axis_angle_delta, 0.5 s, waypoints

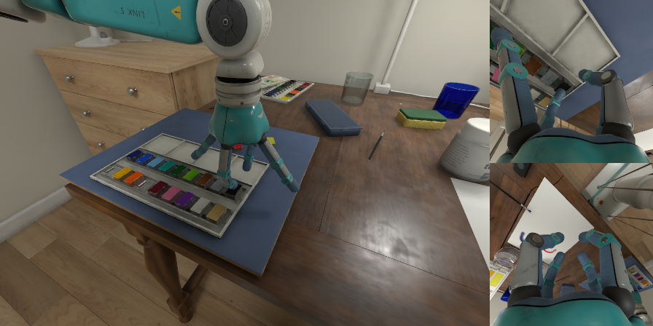R 337 -271 209, 0 1 -100, 0 100 1, 34, tips 0 -24 123, 24 0 123, 0 24 123, -24 0 123. L 389 182 41, 0 0 -100, 100 3 0, 34, tips 0 24 123, 92 0 112, 0 -23 123, -93 0 112. Base. Head 29 37. Camera 154 42 266, 70 39 -60, 48 -88 0

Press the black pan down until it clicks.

right position: -0.1 0.0 0.0; thumb: 0.0 0.0 0.0; index: 0.0 0.0 0.0; middle: 0.0 0.0 0.0; ring: 0.0 0.0 0.0
left position: -0.1 0.0 -1.9; rotation: -0.09 -1.00 -0.03 0.2; gripper: 3.4; thumb: 0.0 0.0 0.0; index: 0.4 0.0 -0.4; middle: 0.0 0.0 0.0; ring: -0.4 0.0 -0.4
base: 0.0 0.0 0.0
head: 0.2 -0.1
